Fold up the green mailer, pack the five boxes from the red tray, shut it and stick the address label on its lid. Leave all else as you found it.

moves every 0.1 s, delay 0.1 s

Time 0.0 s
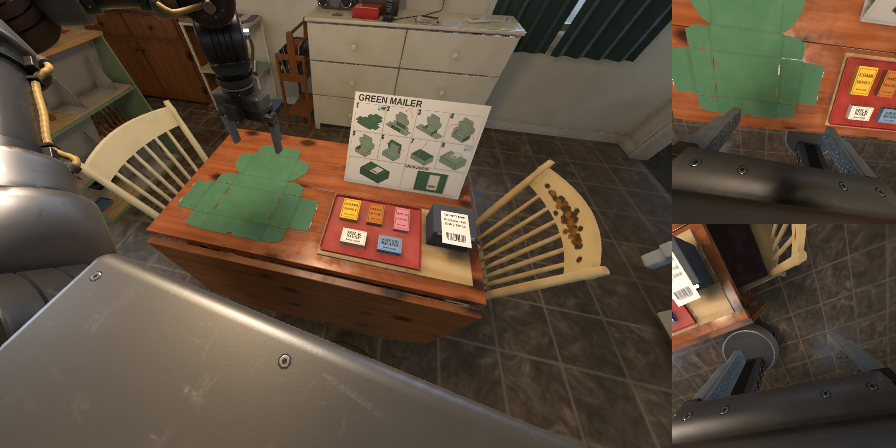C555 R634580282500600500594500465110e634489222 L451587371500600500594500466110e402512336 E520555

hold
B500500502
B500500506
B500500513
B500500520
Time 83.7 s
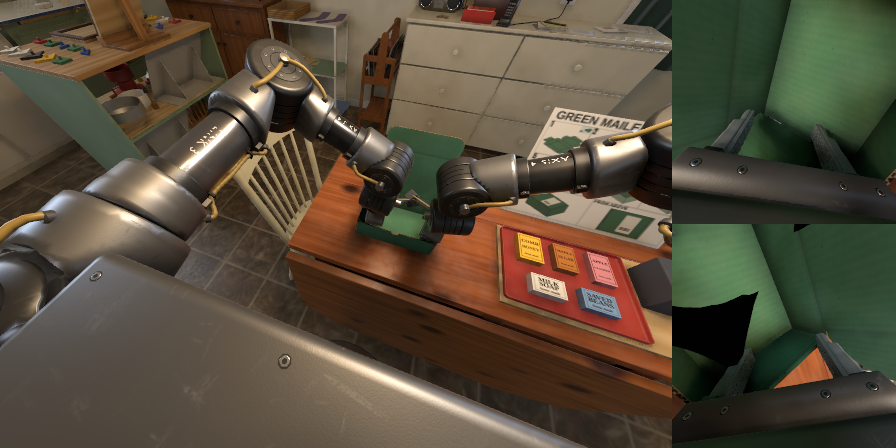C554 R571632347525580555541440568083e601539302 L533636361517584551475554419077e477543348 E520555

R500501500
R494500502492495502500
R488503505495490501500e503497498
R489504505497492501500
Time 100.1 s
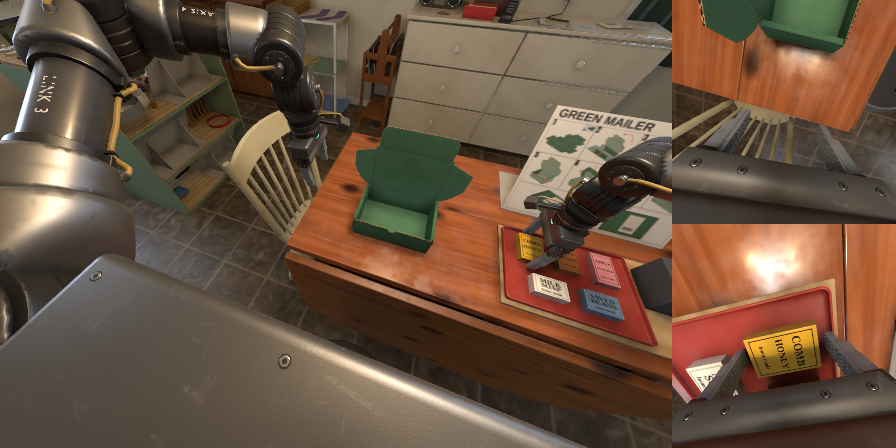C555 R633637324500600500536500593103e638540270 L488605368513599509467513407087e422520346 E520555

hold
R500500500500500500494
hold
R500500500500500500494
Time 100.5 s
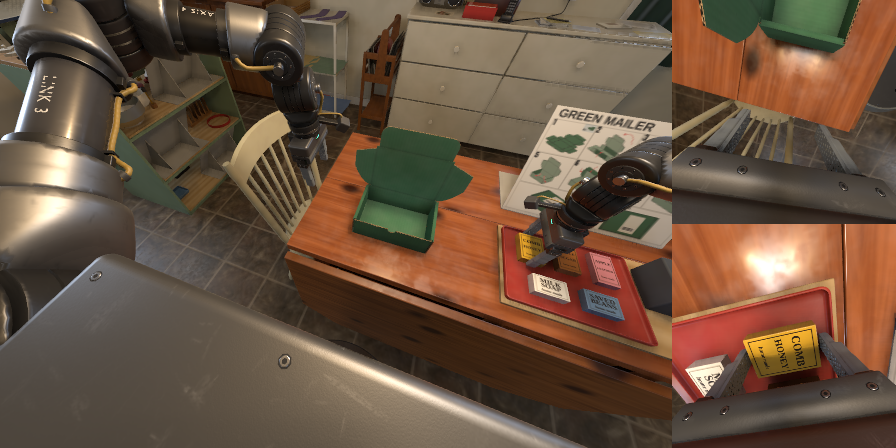C555 R633637324500600500536500593090e638540270 L488605368513599509467513407087e422520346 E520555

hold
R500500500500500500494
hold
hold
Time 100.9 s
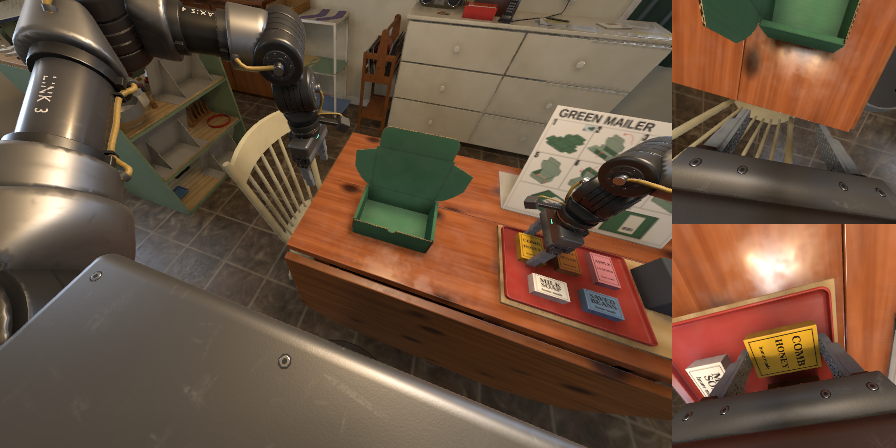C555 R633637324500600500536500593084e638540270 L488605368513599509467513407087e422520346 E520555

hold
R500494500
R500483500
R494468501500500499500
R482455502
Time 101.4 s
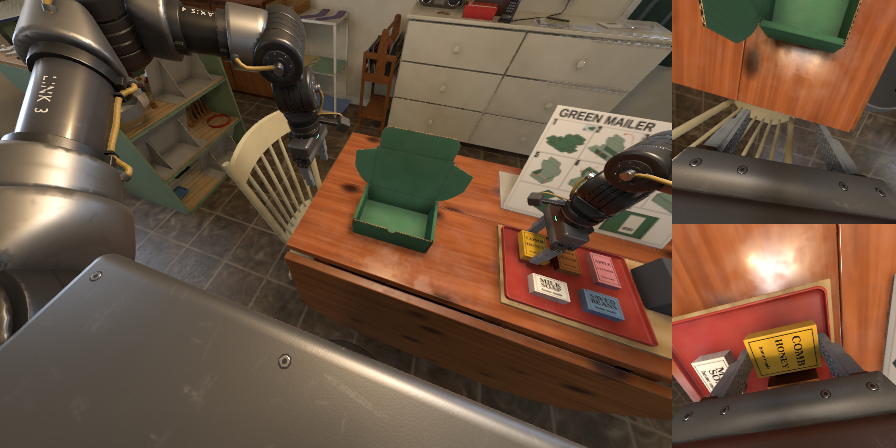C555 R632631324500600500536500593084e638536268 L487605368512599509467513407087e422520346 E520555

R468455503
R456468503e488478508
R447482505499499500500e484486515
R441492506e480492521
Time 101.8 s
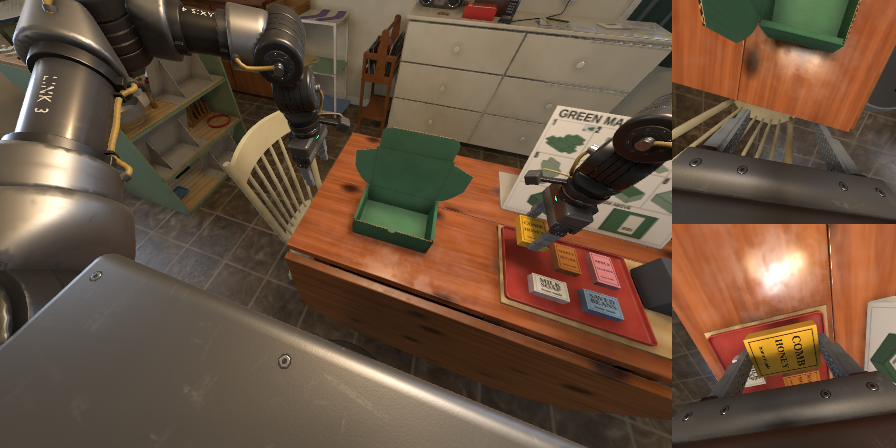C555 R616617326501600500536500593084e634527272 L488605368513599509467513407087e422520346 E520555

R438497507500499501500e477496524
R437498507500499501500e474499526
R437498508e469499528
R438499512500499500500e463498530
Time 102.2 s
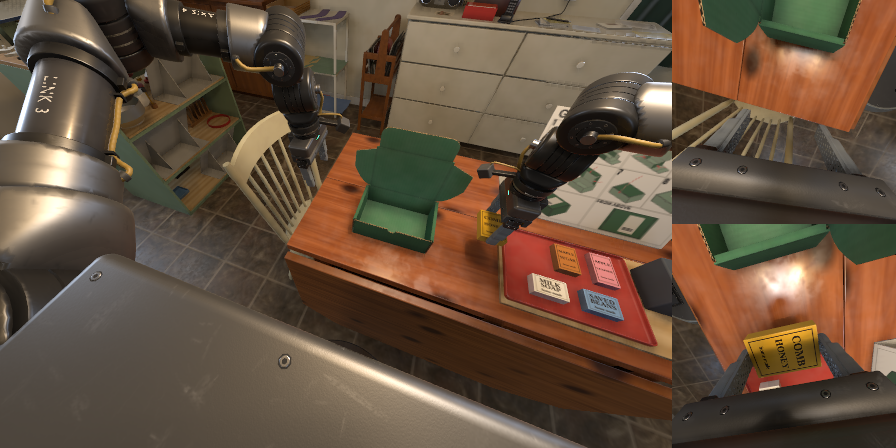C555 R590616329501600500535500594084e622526282 L487605368513599509467513407087e422520346 E520555

R439500516e456492530
R441501519e452493529
R442502522e451499527
R443504524e449506526
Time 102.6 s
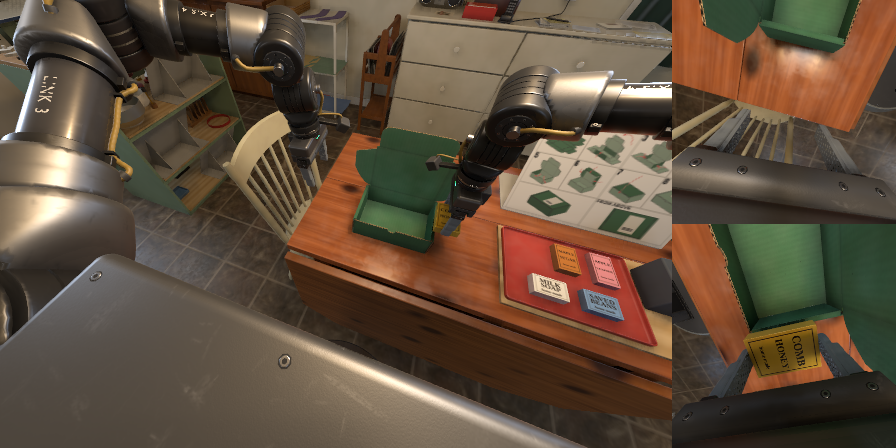C555 R565616337501600500534500594084e603524295 L488605368513599509467513407087e422520346 E520555

R444506526e446510524
R445507527e443511521
R444508528e440513517
R445509528e434516514
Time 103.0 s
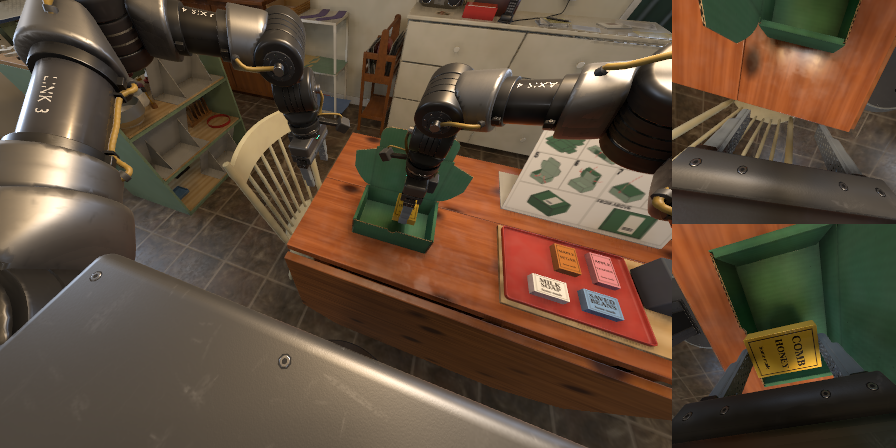C555 R541620348500600499534500594084e578529304 L488605368513599509467513407087e422520346 E520555

R458507522e447514508
R479503511e473507503
R496500503e496500500
hold
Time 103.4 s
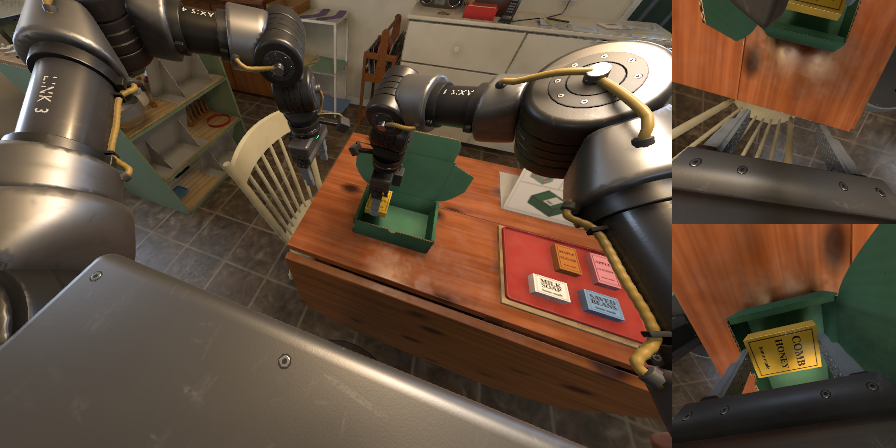C555 R530622354501600500534500594084e564533306 L488605368513599509467513407087e423520346 E520555

hold
R501519499500500501500
R501537499
R502542499
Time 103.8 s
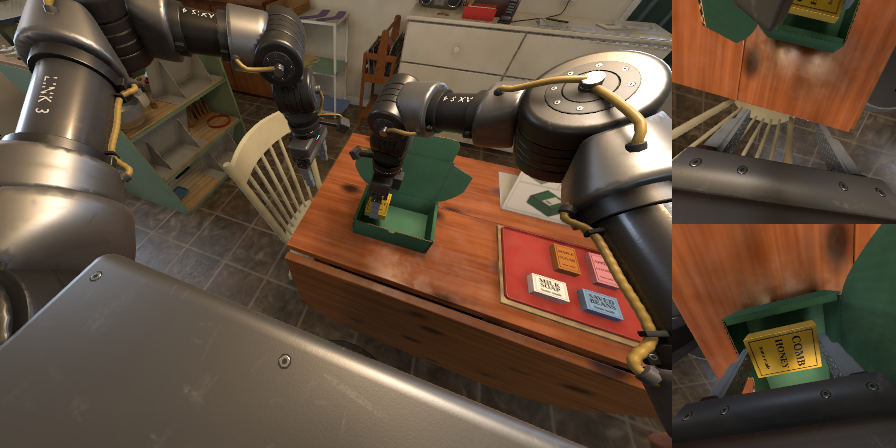C555 R530629354500600500534500594084e565538307 L488605368513599509467513407087e423520346 E520555

R502534500
R500523499
R499514499
R500506500
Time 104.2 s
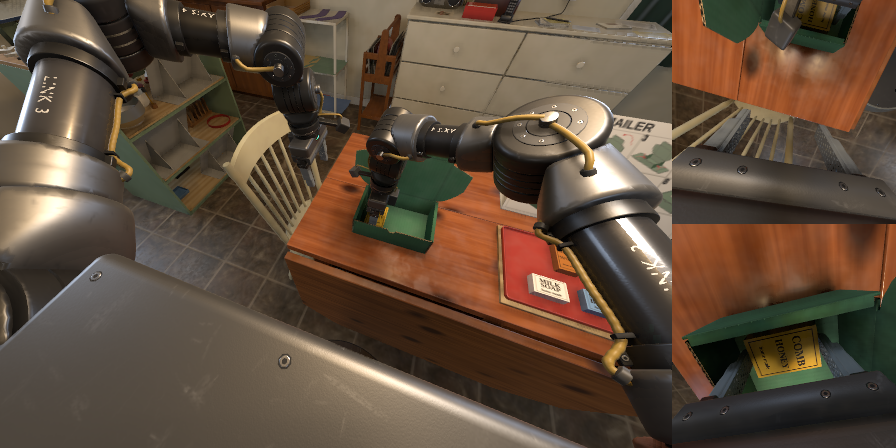C555 R530640354500600500534500594084e564546308 L488605368513599509467513407087e422520346 E520555

hold
hold
R500500500
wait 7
R500500500500500500510
R500500500500500500508
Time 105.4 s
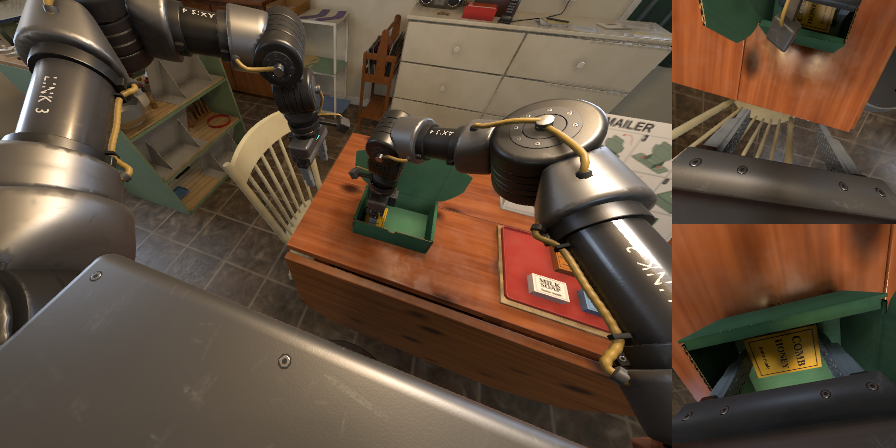C555 R530640354500600500534500594084e564546308 L488605368513599509467513407087e422520346 E520555

hold
hold
R500498500
R501490499
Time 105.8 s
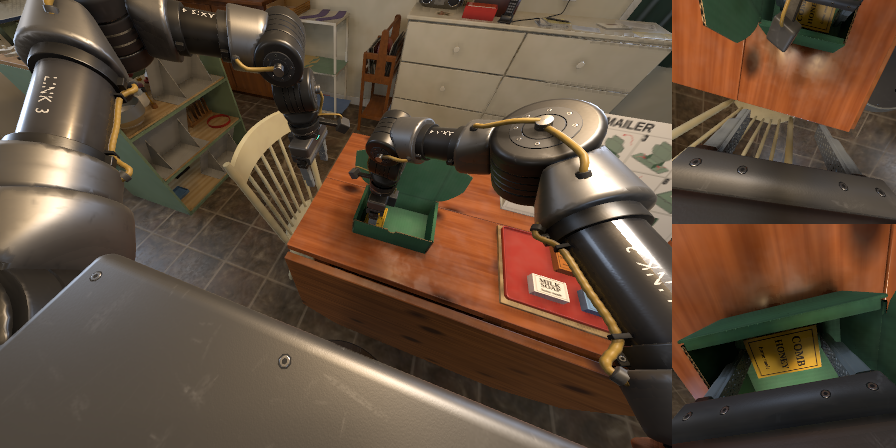C555 R530640354500600500534500594092e564546308 L488605368513599509467513407087e422520346 E520555

R503479499
R506462497
R512452493
R527459485
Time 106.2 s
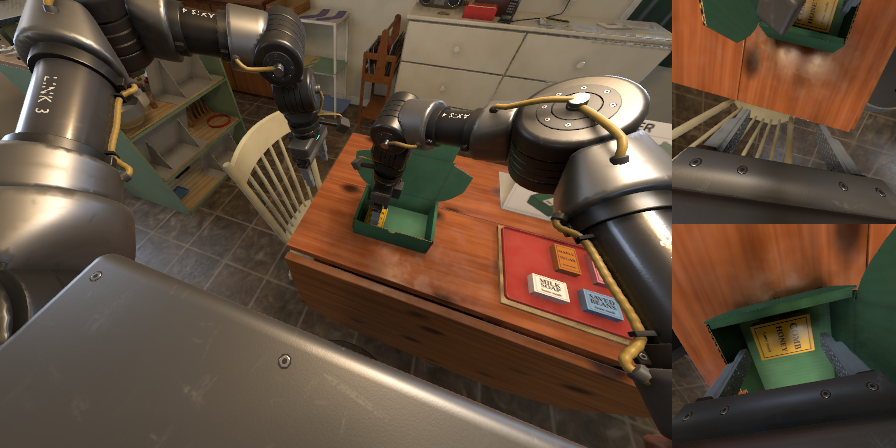C555 R533626352500600500534500594092e570536307 L488606368513599509467513407087e422520346 E520555

R543473478
R554483473e560480483
R558488472e560483479
R558492472e557488476
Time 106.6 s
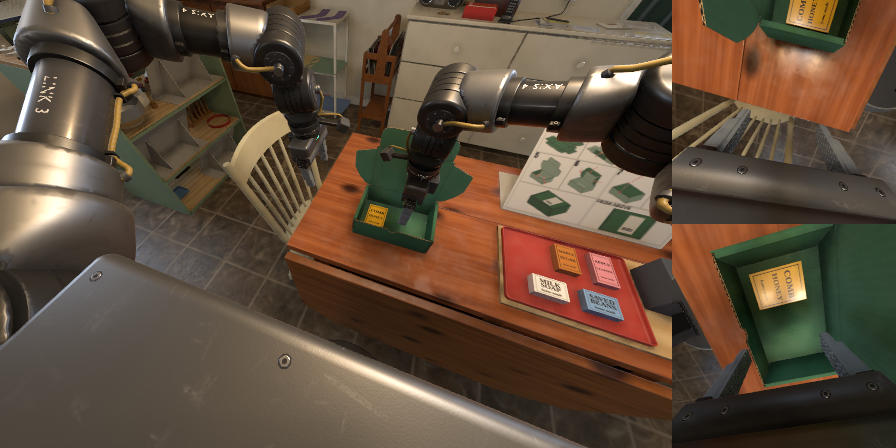C555 R553617342500600501534500594092e593527300 L487605368513599509467513407087e422520346 E520555

R560494474e555492473
R561497475e552495471
R561499478e548497469
R562501479e544498468
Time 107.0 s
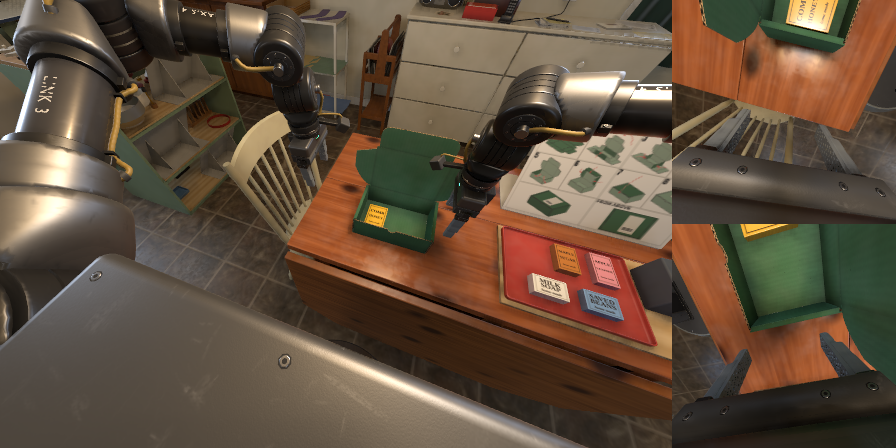C555 R578616332499600501534500594092e615524287 L488605368513599509467513407087e422520346 E520555

R562502481
R562502484
R563503485
R564504486
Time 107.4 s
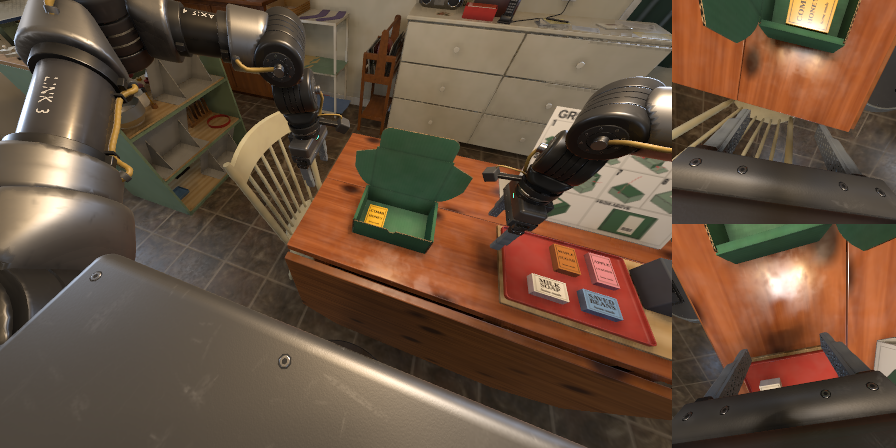C555 R605617325499600500534500594092e631526274 L488606368513599509467513407087e422520346 E520555

R563504487e523502472
R563504486e519501474
R562503486500501499500e517503476
R563503486e515505479
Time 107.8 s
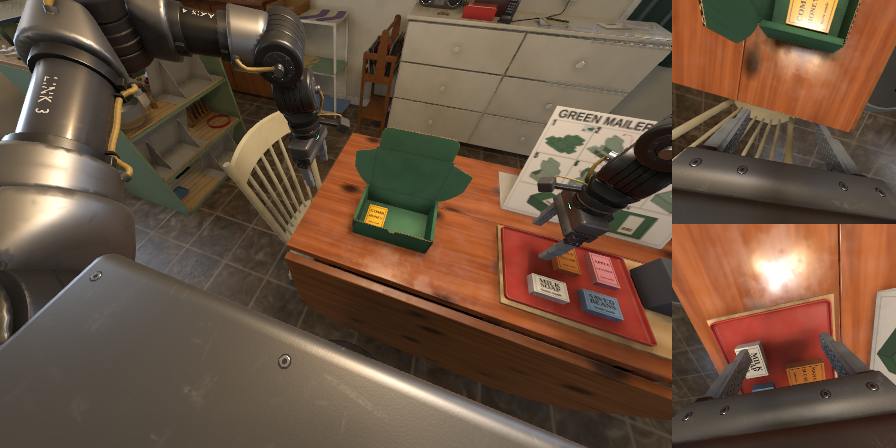C555 R632618319499600500535500594092e640527262 L488605368513599509467513407087e422520346 E520555

R563504487e511505484
R565505487
R563504487e508513492
R563504486500501500500
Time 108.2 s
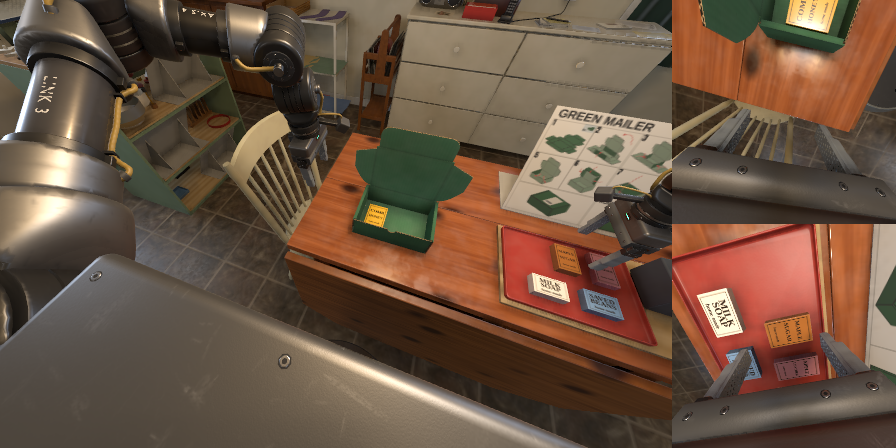C555 R658620313499600500535500594092e644530257 L488605368513599509467513407087e422520346 E520555

R557504487
R536502493
R512500498
hold
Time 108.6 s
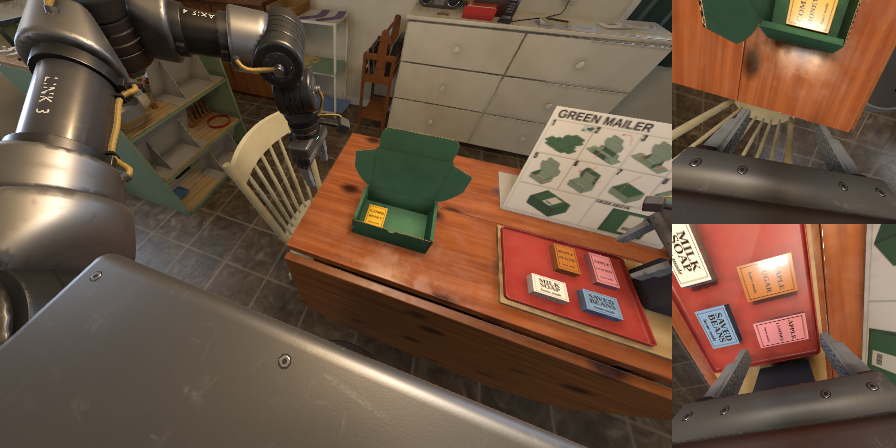C555 R674622309498600500536501593092e644534258 L487606368512599509467513407087e422520346 E520555

hold
R499500501500500499500
R500500501500500499514
R498508500
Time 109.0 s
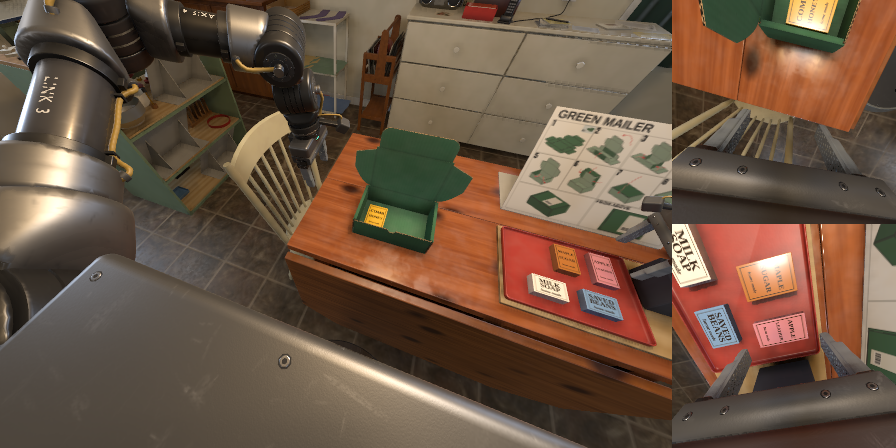C555 R674621310500600500535500594095e644534258 L487606368513599509467513407087e422520346 E520555

R495521498500501499500
R496530498e505522497
R498530499e503521500
R500526500e501516502
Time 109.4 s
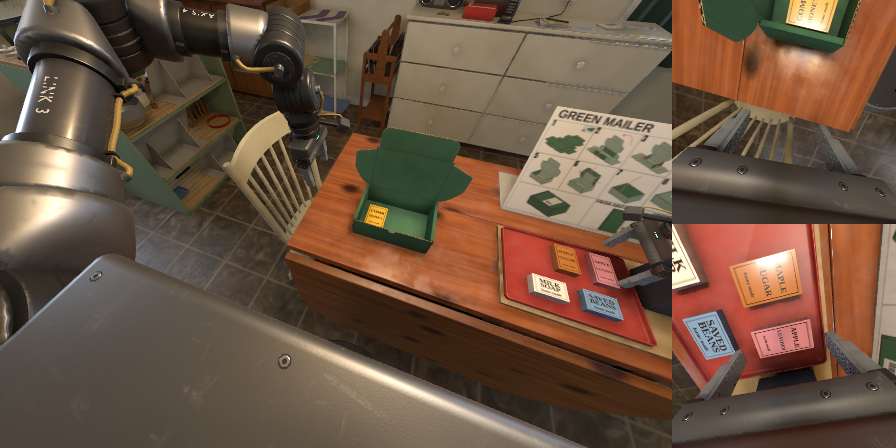C555 R673632309501600500536500593106e646541257 L487605368513599509467513407087e422520346 E520555

R500520500e501513501
R499513500e502512500
R500505500
hold
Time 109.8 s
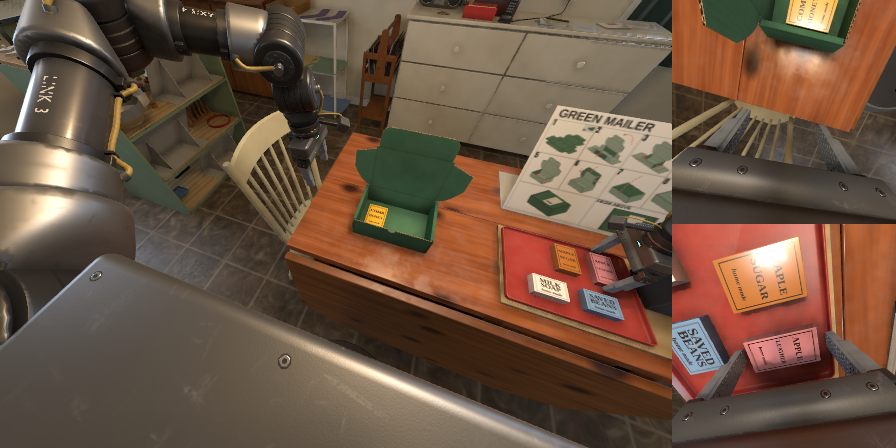C555 R673638309501600500536500593106e646545258 L488606368513599509467513407087e422520346 E520555

hold
R500502500500500500494
hold
hold
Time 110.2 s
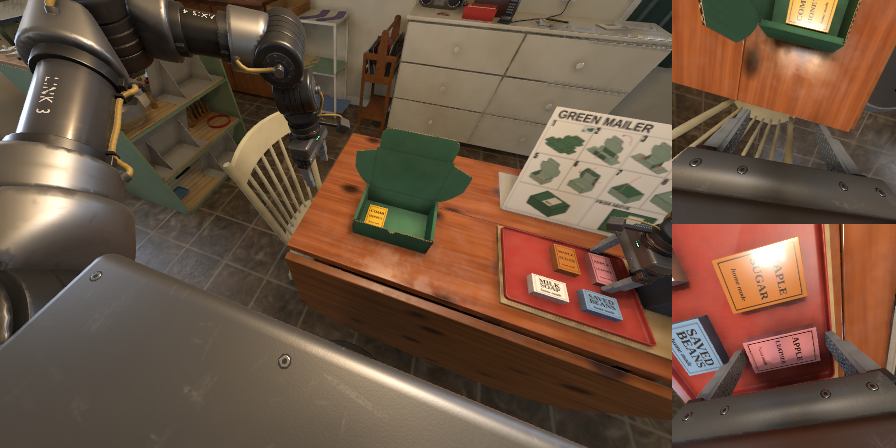C555 R673638310501600501536499593100e647545257 L488606368513599509467513407087e422520346 E520555

R500501499499500501494
hold
R500500499499500500494
hold
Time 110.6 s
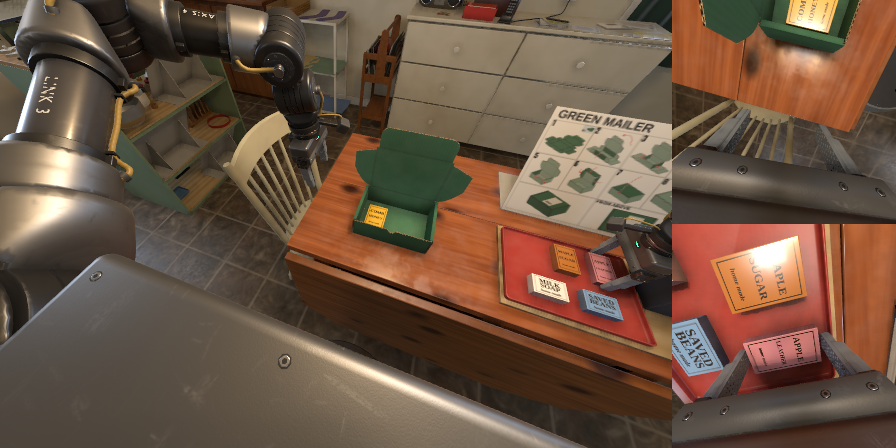C555 R673638309500600500536500593090e646546258 L487606368513599509467513407087e422520346 E520555

R500500500500500500494
R500500500
hold
hold
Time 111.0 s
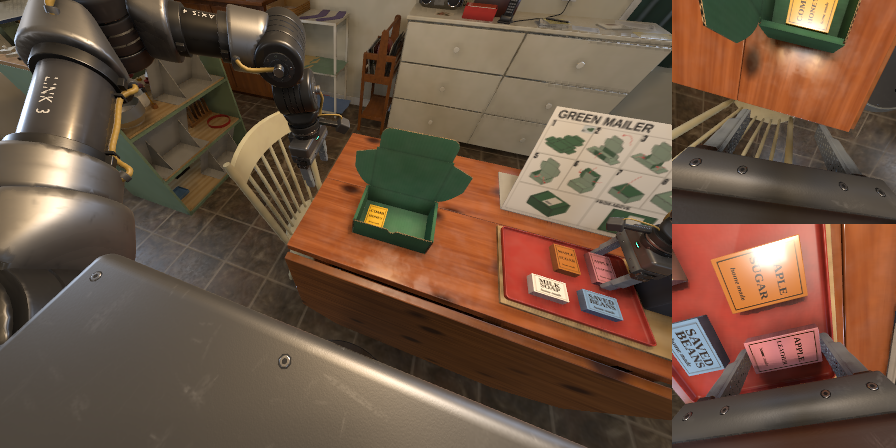C555 R673638309501600500536500593089e646546258 L488606368513599509467513407087e422520346 E520555

R500493500
R500482500
R492467502
R480455504
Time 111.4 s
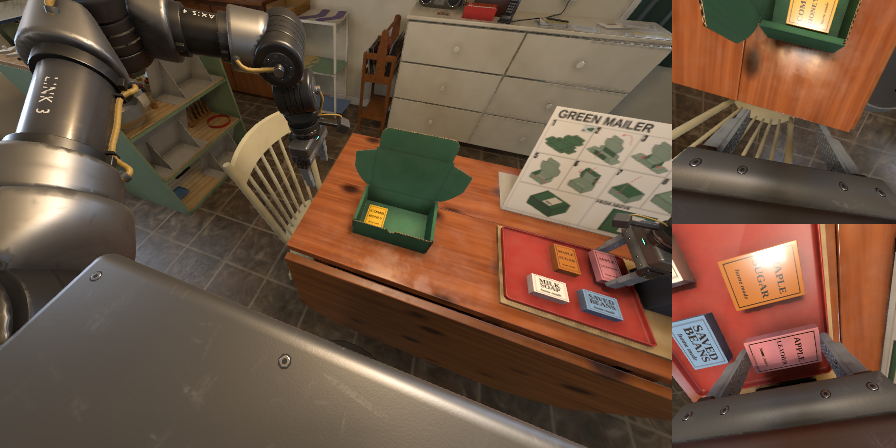C555 R671631309500600500536499593089e646541256 L487606368512599509467513407087e422520346 E520555

R467457507
R456470509499499500500
R448485512e494484504 L500500500
R443494514e491484510
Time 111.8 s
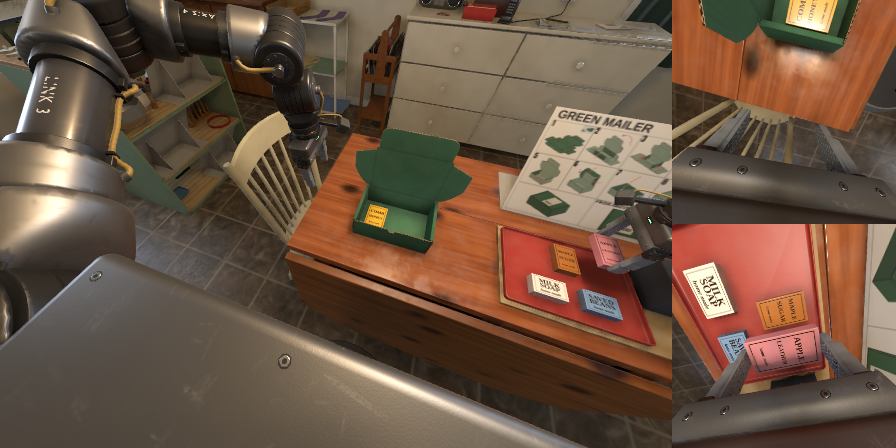C555 R655618313501600500536499593089e646532255 L488606368513599509467513407087e422520346 E520555

R438498514e490490514
R437499513e488493518
R438500513500499501500
R438499515e482494525
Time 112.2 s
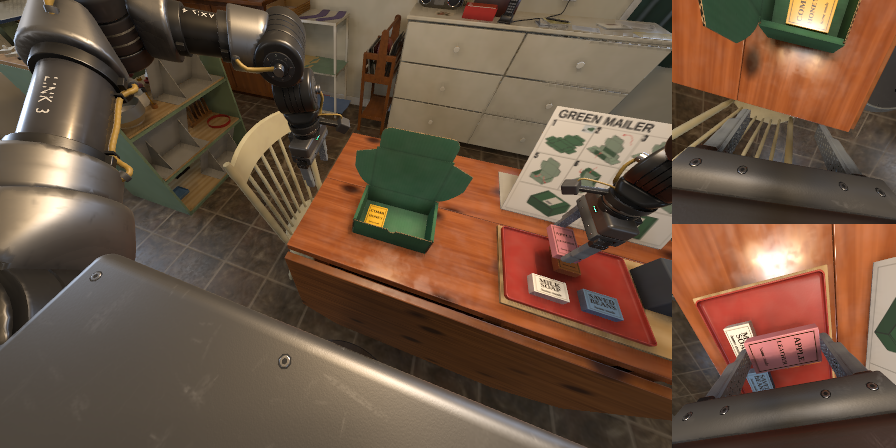C555 R629617319501600500535500594089e641529262 L488605368513599509467513407087e422520346 E520555

R438500515e477490528
R438499514e474491530
R438499513e473496530
R438499514e470500532
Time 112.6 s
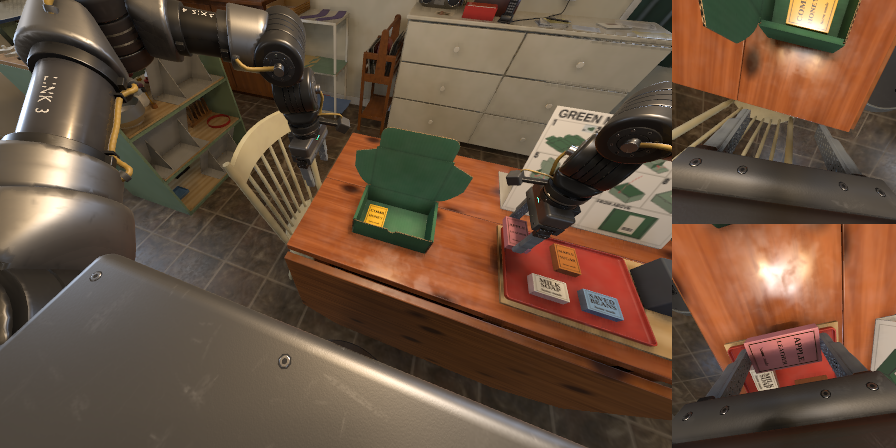C555 R603617325501600500535500594089e630526275 L488605368513599509467513407087e422520346 E520555

R439500515500499500500e467500532
R439500517e463500532
R441501518e460501531
R441501520e456503530
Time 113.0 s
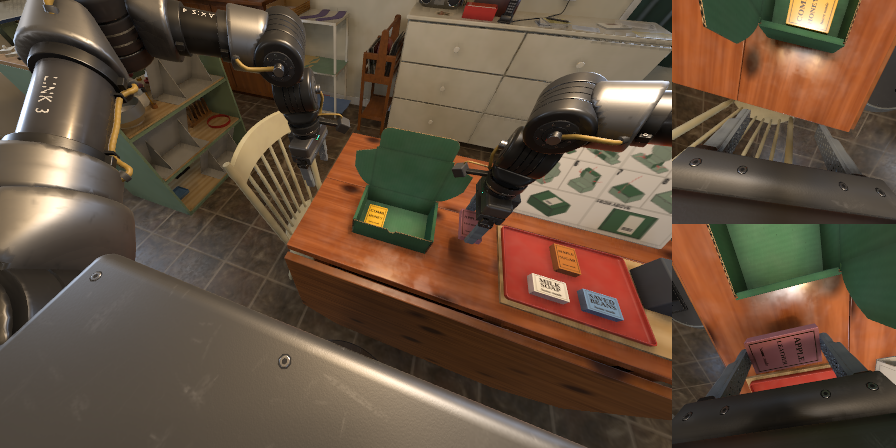C555 R578617332501600500534500594089e614526289 L488605368513599509467513407087e422520346 E520555

R442502523e452505529
R444505525e450506526
R447509529
R450514532
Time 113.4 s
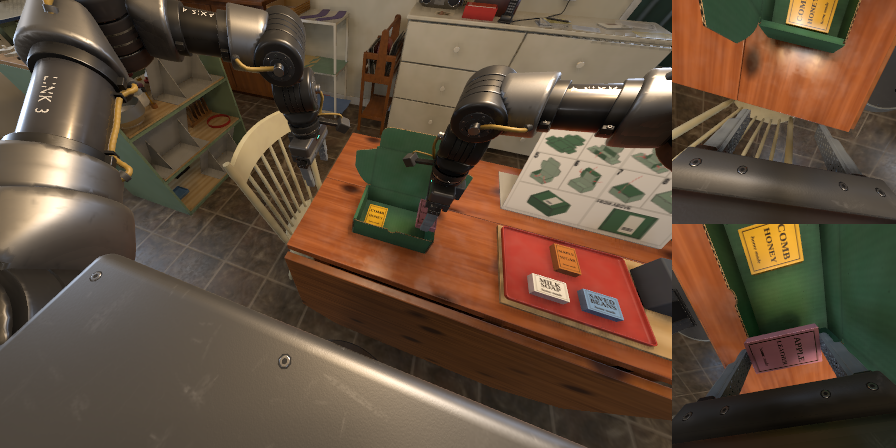C555 R554619343501600499534500594089e592529301 L488605368513599509467513407087e422520346 E520555

R464512525
R483506512
hold
R503499499501500501500
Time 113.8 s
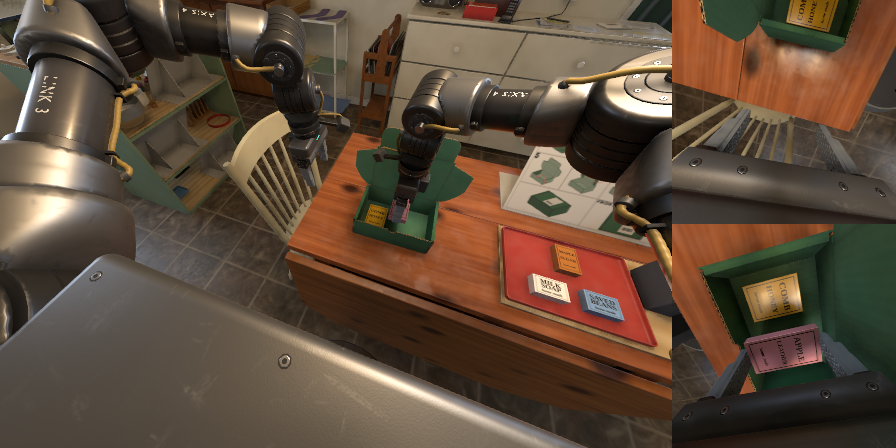C555 R545622349501600500534500594089e581533304 L488605368513599509467513407087e423520346 E520555

hold
R500500500
R499512500
R499529499
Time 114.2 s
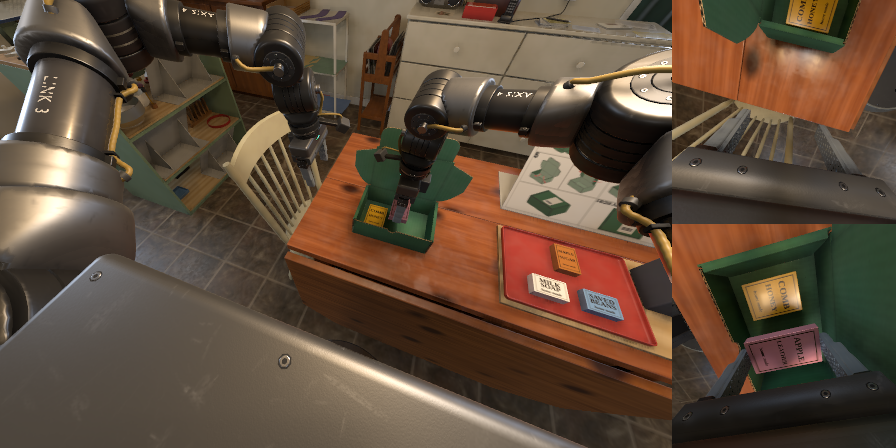C555 R545624349501600500534500594089e581534305 L488605368513599509467513407087e422520346 E520555

R500538499500500501500
R501536500
R500527500
R499518499
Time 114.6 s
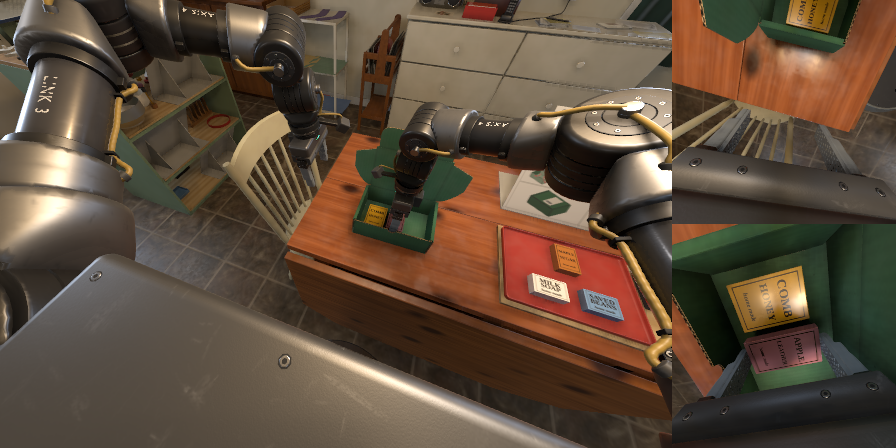C555 R544638349500600500534500594089e581544306 L488605368513599509467513407087e422520346 E520555

R500509500
hold
hold
R500501500499500500510
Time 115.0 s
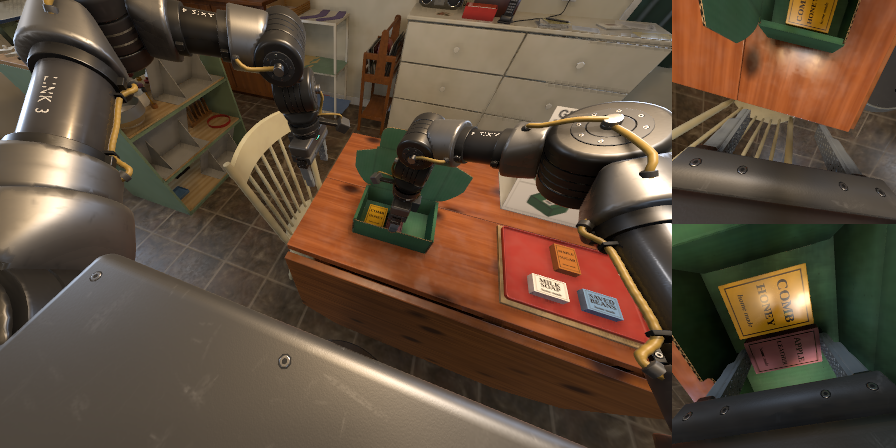C555 R545640349500600500534500594089e581546306 L488605368513599509467513407087e422520346 E520555

R500501500499500500508
hold
hold
hold
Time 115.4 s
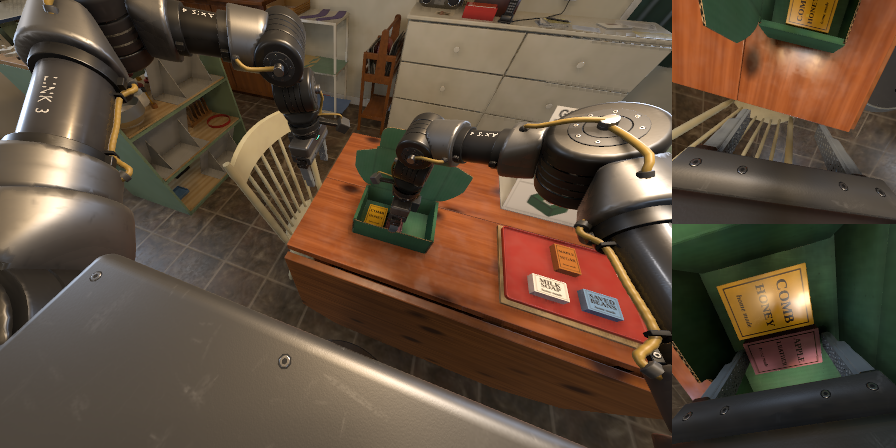C555 R545641349500600500534500594097e580546306 L488605368513599509467513407087e422520346 E520555

R500494499
R500486500500499500500e501487499
R503470498e504475497
R507453495
